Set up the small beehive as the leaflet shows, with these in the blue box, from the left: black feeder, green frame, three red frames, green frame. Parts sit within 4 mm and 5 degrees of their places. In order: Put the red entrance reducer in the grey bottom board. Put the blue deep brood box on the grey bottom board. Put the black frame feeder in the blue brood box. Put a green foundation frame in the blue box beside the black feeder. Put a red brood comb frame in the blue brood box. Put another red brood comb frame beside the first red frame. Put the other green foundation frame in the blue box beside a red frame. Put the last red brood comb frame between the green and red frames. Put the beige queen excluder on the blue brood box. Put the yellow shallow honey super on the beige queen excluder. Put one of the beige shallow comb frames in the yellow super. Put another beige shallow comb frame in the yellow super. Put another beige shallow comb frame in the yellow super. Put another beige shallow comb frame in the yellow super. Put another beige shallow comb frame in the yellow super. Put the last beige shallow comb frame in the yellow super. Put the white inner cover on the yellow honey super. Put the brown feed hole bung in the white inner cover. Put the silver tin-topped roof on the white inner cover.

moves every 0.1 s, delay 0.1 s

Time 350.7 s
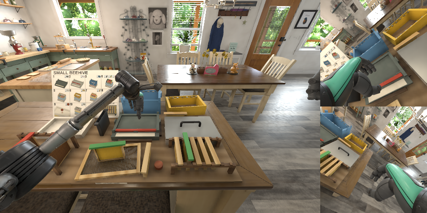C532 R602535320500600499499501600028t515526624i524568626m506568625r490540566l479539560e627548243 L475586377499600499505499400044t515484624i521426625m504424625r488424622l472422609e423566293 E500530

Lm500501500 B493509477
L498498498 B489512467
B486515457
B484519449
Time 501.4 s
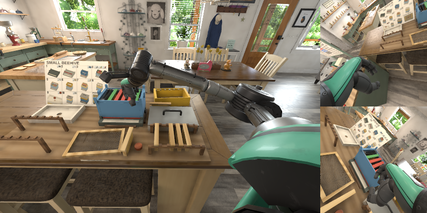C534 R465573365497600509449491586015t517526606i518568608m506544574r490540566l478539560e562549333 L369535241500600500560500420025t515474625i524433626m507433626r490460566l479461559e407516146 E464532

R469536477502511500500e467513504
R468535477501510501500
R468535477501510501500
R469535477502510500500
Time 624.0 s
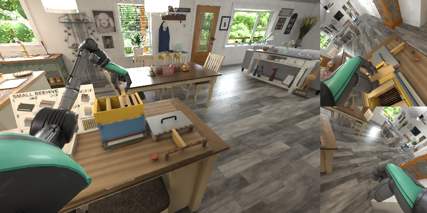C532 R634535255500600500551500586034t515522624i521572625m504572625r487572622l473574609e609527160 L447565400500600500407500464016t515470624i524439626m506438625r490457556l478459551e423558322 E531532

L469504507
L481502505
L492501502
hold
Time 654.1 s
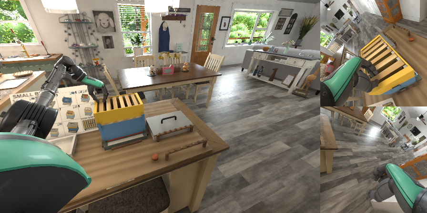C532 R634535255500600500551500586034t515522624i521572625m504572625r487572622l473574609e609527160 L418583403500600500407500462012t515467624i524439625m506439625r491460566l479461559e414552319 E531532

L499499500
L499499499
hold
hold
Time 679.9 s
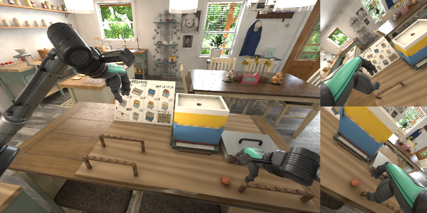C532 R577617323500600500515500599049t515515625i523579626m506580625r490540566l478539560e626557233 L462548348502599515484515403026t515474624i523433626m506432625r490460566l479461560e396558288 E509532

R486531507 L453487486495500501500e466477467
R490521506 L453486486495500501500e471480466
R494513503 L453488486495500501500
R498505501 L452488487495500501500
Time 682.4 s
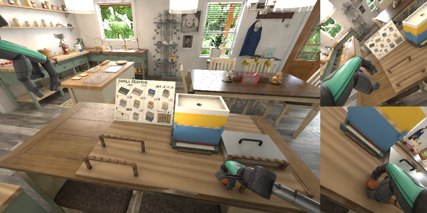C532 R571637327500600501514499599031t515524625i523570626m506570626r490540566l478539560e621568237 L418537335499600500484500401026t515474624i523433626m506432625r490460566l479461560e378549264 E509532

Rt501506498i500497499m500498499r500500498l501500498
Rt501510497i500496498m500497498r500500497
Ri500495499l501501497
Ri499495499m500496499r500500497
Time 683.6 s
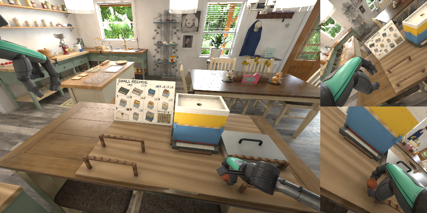C532 R571629328500600501514499599029t515526624i523570625m506570625r490541558l479541552e622565238 L418536335499600500484500401026t515474624i523433626m506432625r490460566l479461560e378549264 E509532

R495460517t500508499r499501499l500501499
R493457520
R493455522
R493455522t501508498r500501499l500500499
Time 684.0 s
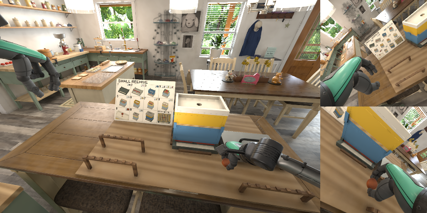C532 R568610335500600501514499599029t515525624i523570625m506570625r490541557l478542552e621563245 L418536335499600500484500401026t515474624i523433626m506432625r490460566l479461560e378549264 E509532

R494455522
R494455522
R494454521e491490527
R494454521e490488527
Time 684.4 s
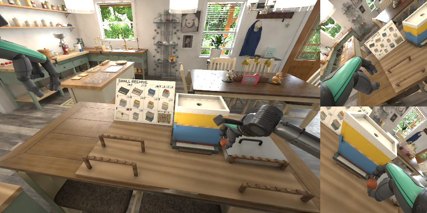C532 R565591344500600500514500599029t515526624i523570625m506570625r490542556l478541551e617560256 L418536335499600500484500401026t515474624i523433626m506432625r490460566l479461560e378549264 E509532

R494454522e488487528
R493455522
R493455521
R492459526
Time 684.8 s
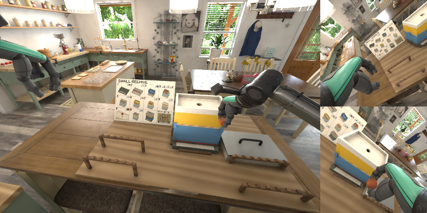C532 R562571353500600500513500599029t515526624i523570625m506570625r490542556l478541551e611554268 L418536335499600500484500401026t515474624i523433626m506432625r490460566l479461560e378549264 E509532

R490468533
R488484540
R487501544
R486513546
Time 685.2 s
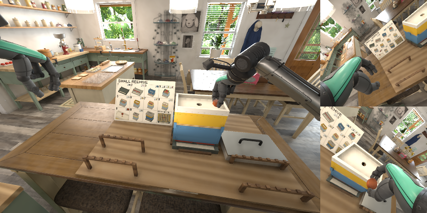C532 R557563370499600499513501599029t515526624i523570625m506570625r490542556l478541551e599549281 L418536335499600500484500401026t515474624i523433626m506432625r490460566l479461560e378549264 E509532

R487518546
R488519544502500499500
R489517541
R491516530
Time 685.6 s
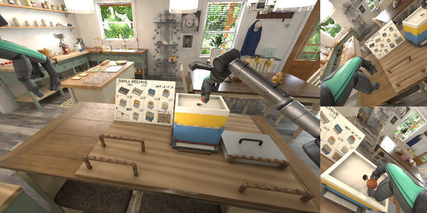C532 R551571388500600499513501599029t515526624i523570625m506570625r490542556l478541551e583547290 L418536335499600500484500401026t515474624i523433626m506432625r490460566l479461560e378549264 E509532

R495514516
R499511506
hold
hold
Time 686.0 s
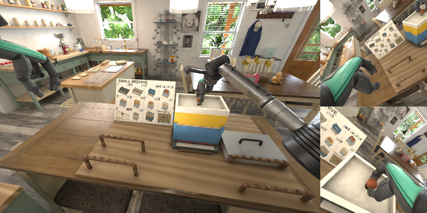C532 R549575393500600500513500599029t515526624i523570625m506570625r490542556l478541551e579547292 L418536335499600500484500401026t515474624i523433626m506432625r490460566l479461560e378549264 E509532

hold
L500500500
hold
hold
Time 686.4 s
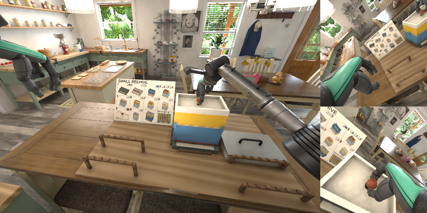C532 R550575393500600500513500599029t515526624i523570625m506570625r490542556l478541551e579548292 L418537335499600500484500401026t515474624i523433626m506432625r490460566l479461560e378549264 E509532

hold
R500503499501500499500
R500505498502501497500e505501498
R499505498502501497500
R499503499501500497500m500495498r500501499
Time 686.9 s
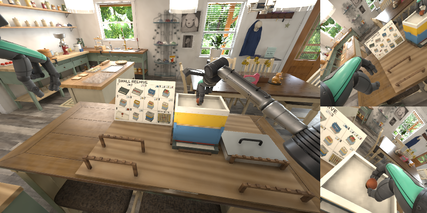C532 R550577392503600502514498599029t515526624i523570625m506570625r490542556l478541551e580548291 L418537335499600500484500401026t515474624i523433626m506432625r490460566l479461560e378549264 E509532

R500503499500500498500
hold
hold
R500499500
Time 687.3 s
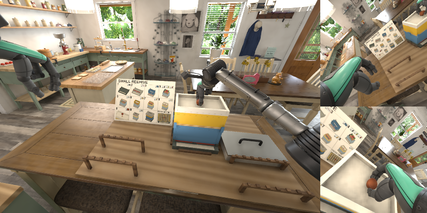C532 R550577392505600503514497599029t515525624i523569625m506569624r490543556l478541551e580549291 L418537335499600500484500401026t515474624i523433626m506432625r490460566l479461560e378549264 E509532

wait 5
R499500500
hold
hold
hold
hold
R501503500
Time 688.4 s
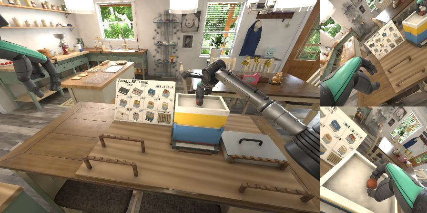C532 R549578392505600503514497599029t515525624i523569625m506569624r490543556l478541551e580549291 L418537335499600500484500401026t515474624i523433626m506432625r490460566l479461560e378549264 E509532

R501505499500500501500
R500504499
hold
hold
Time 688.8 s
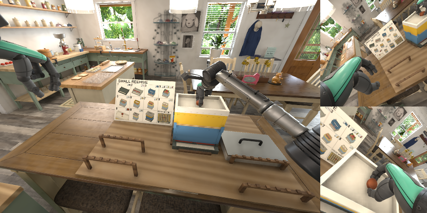C532 R549579392504600503514497599029t515525624i523569625m506569624r490543556l478541551e580549291 L418537335499600500484500401026t515474624i523433626m506432625r490460566l479461560e378549264 E509532

R500500500
Rt501506499i500497500m500497499
Rt500502500i500499500m500499500
Rt500499500i500501500m500501500
Rt500499500m500501500
Rt500498500i500502500m500502500
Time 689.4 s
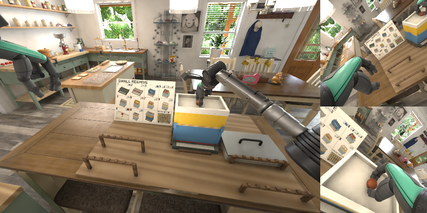C532 R549579392504600503514497599031t515524624i524570625m506571625r490543556l478541551e580549291 L418537335499600500484500401026t515474624i523433626m506432625r490460566l479461560e378549264 E509532

Rt500497500i500502500m500502500
Rt500494500i500505500m500504500r500500501l500500501
Rt500493500i500504500m500504500r500498504l500499504
Rt500493500r500497505l500499503
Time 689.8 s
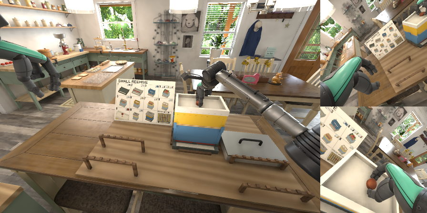C532 R549579392504600503514497599038t515521624i524574625m506574625r490543556l478541551e580549291 L418537335499600500484500401026t515474624i523433626m506432625r490460566l479461560e378549264 E509532

Rt500494500i500501500r500498506l501498506
Rl501500503
Rl500500503
Rt501498501m500501501r500500502l500500502
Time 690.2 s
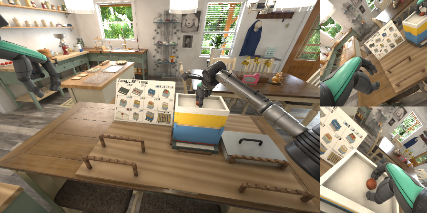C532 R549579392504600502514497599045t515515624i524576625m506576625r490540563l478540557e580549291 L418537335499600500484500401026t515474624i523433626m506432625r490460566l479461560e378549264 E509532

Rt501499501r500500502
Rr500500502
R500499500t501500500r500500502l501500501
R500498500
R500490500t500501500
R500481500t500502500l500499501
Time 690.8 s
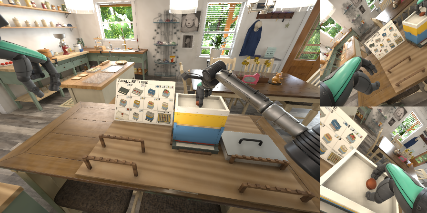C532 R549578392504600502514497599046t516515625i524576625m506577626r490540566l479540559e580549291 L418537335499600500484500401026t515474624i523433626m506432625r490460566l479461560e378549264 E509532

R500479500
R500482499
R500489500t499501500
hold
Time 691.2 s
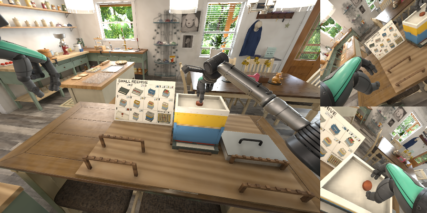C532 R549570392504600503514497599044t516517625i524576625m506577626r490540566l478539560e580545292 L418537335499600500484500401026t515474624i523433626m506432625r490460566l479461560e378549264 E509532

hold
hold
hold
R500500499t500499500i500502501
Rt500494501i500508502m500504501r500500503
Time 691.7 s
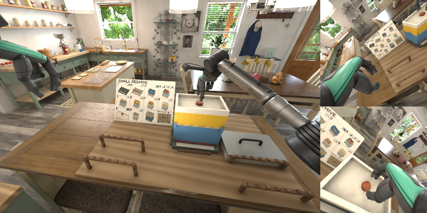C532 R549570392504600503514497599044t515517625i524576625m506577626r490540566l478539560e579545292 L418537335499600500484500401026t515474624i523433626m506432625r490460566l479461560e378549264 E509532

Rt500484501i499515502m499513501r499499521l502496510
Rt500476499i498523499m498523500r497522548l500507535
Rt500476497i498522497m498525499r495556552l495538548
Rr498561534l490565532
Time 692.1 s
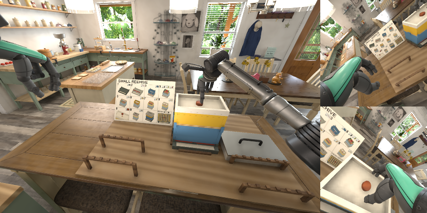C532 R549570392504600503514497599088t515495625i522600626m505598626r488558613l479544595e580545292 L418537335499600500484500401026t515474624i523433626m506432625r490460566l479461560e378549264 E509532

Ri499506498l493553511
Rr502521499l498530495
Rr501510499l501510496
Rr500506499
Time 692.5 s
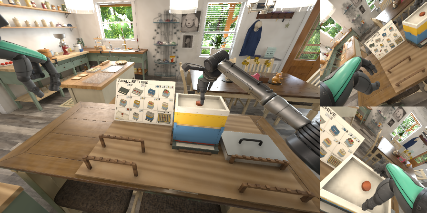C532 R549570392504600503514497599096t515488623i521605624m504606625r488605622l472599605e580545292 L418537335499600500484500401026t515474624i523433626m506432625r490460566l479461560e378549264 E509532

Rl500504498
Rl500503498
hold
hold
R511498496502500500500t500510502i500491502m500496500r500496500l500498501
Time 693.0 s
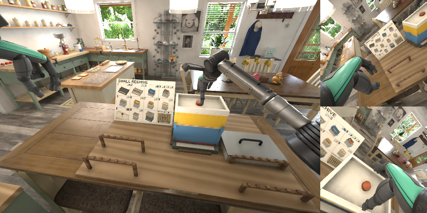C532 R549570392504600503514497599096t515488623i521606624m504606625r487607622l472604602e580545292 L418537335499600500484500401026t515474624i523433626m506432625r490460566l479461560e378549264 E509532

R523495492503500500500t500516502i500486502m500491500r500491500l500494504
R535493488504500500500t500517502i500485501m500488500r500488500l500492505
R543492485505500500500t500513500i500489500m500488500r500488500
R548492484506500500500t500511500i500490500m500488500r500488500l500494503e540504475
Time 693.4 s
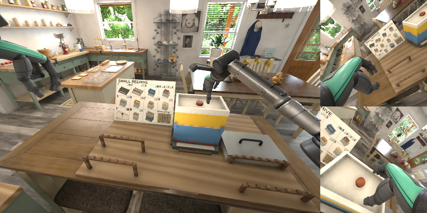C532 R561568389504600508514492599075t515503625i521591626m504596625r488596622l472598606e593549286 L418537335499600500484500401026t515474624i523433626m506432625r490460566l479461560e379549264 E509532

R548494484505500500500t500511500i500489500m500488500r500488500l500492503
R546501484505500500500t500514500i500489500m500488500r500488500l500488502
R544510485505499500500t500512500i500489500m500488500r500488500l500489501
R539522487505499500500i500495500m500488500r500488500l500489500
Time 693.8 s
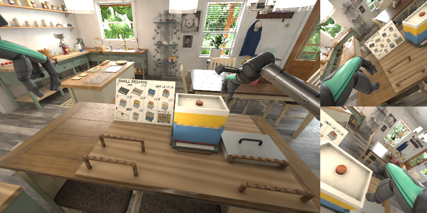C532 R581567383504598517514483597047t515517625i521578626m504581625r488581622l472585610e607552273 L418536335499600500484500401026t515474624i523433626m506432625r490460566l479461560e378549264 E509532

R534532489504500501500t500502500i500494500m500495500r500495500l500490500
R530539490503500501500t500501500m500495500r500495500l500495500
R529541490503500500500t501506499i500494499m500499499l500495500
R528541490503500500500t500501500i500499500m500497500l500499500
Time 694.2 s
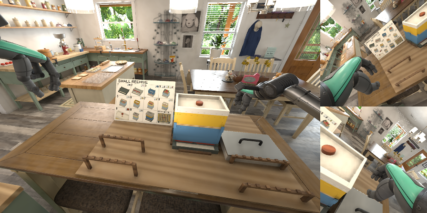C532 R596581378504597523514477596034t515522625i521571626m504572625r488573622l472575609e614558262 L418536335499600500484500401026t515474624i523433626m506432625r490460566l479461560e378549264 E509532

R528540490504500500500l500498500
R528540491504500500500
R528540491503500500500e506506483
R526538491503500500500
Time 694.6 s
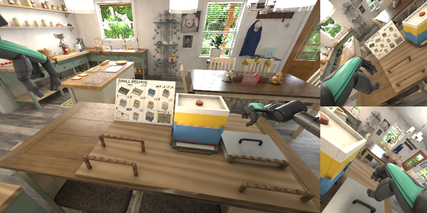C532 R608599375504596528514472595032t515524625i521570626m504570625r488571622l472573609e618562253 L418536335499600500484500401026t515474624i523433626m506432625r490460566l479461560e378549264 E509532

R523533492503500500500
R517524494502500500500
R511514496
R504507498
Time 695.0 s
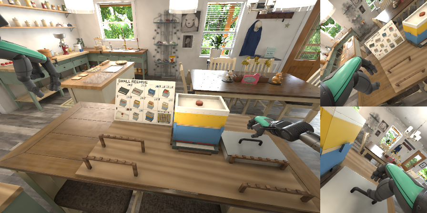C532 R617611372504595531514468594032t515523625i521570626m504570625r488571622l472573609e619564250 L418537335499600500484500401026t515474624i523433626m506432625r490460566l479461560e378549264 E509532

hold
hold
R500499500
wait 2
R501509501
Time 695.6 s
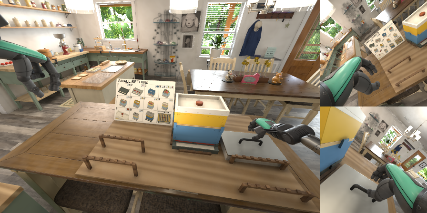C532 R618612372504595531514468594032t515523625i521570626m504570625r488571622l472573609e619564250 L418537335499600500484500401026t515474624i523433626m506432625r490460566l479461560e378549264 E509532

R501518501
R500524501
R500524500
R500521500
